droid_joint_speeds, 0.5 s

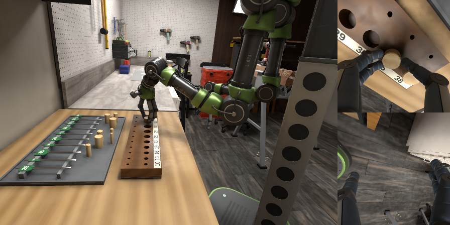R joints 5 -10 101 12 -106 19, 416 -230 691, 37 -5 -93, 84 -41 36, 126, tips 0 -75 146, 12 74 147, -12 74 147. L joints 16 -3 121 16 -85 154, 458 304 854, -7 2 -100, 97 -22 -7, 31, tips 0 22 143, 12 -27 147, -12 -27 146. Torso joints 594. Base. Camera -89 927 1177, 53 -78 -34, -81 -58 6

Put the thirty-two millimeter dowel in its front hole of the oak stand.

[0.00, 0.00, 0.00, 0.00, 0.00, 0.00, 0.00, 0.000, 0.000, 0.000, 0.000, 0.000, 0.000, 0.000, 0.000, 0.000, 0.22, 0.40, -0.41, 0.15, 0.04, -0.16, 0.72, 0.000, 0.008, 0.002, 0.000, -0.002, -0.002, 0.000, -0.004, -0.001, 0.000, 0.000, 0.000, 0.000]
